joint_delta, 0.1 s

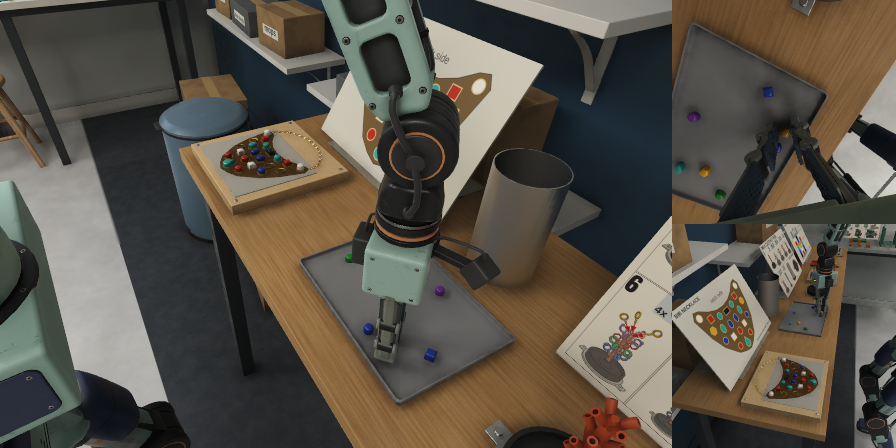R joints 3 39 -20 120 31 25 6, 415 -140 29, 0 0 -100, -80 -60 0, 20. Torso joints 400. Base. Camera 163 -380 489, 44 64 -63, 83 -56 2

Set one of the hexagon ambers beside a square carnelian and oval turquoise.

R500500500500500500500480 B500500500
